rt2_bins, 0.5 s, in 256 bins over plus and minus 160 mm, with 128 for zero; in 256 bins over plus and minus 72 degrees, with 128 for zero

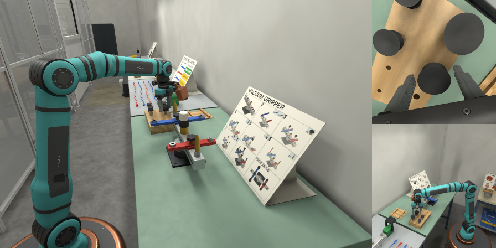R 723 187 87, 0 0 -100, 94 35 0, 66. Camera 89 -813 513, 56 72 -41, 78 -62 -2

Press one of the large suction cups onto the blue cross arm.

0 128 128 128 128 128 128 190
